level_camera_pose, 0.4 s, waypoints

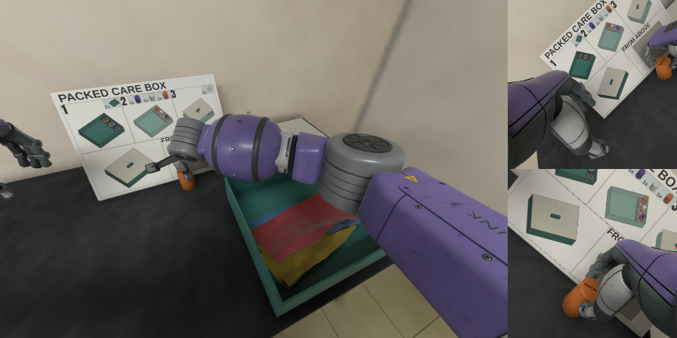R -208 375 401, -8 99 13, -55 -15 82, 36, tips 15 20 124, 24 71 125, 6 71 125, -10 40 61. L -398 222 229, 0 100 0, 15 0 -99, 60, tips 15 -9 124, 21 -84 126, 4 -84 126, -12 -85 121. Base. Head 0 42. Camera 440, 0 67 74, 100 0 0
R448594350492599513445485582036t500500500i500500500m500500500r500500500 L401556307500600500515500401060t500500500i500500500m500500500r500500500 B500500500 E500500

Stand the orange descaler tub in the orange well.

R448589350492599513445485582021t501515497i499491498m500492498r500501496 L401555307t500501500i500501500m499499499 E500499
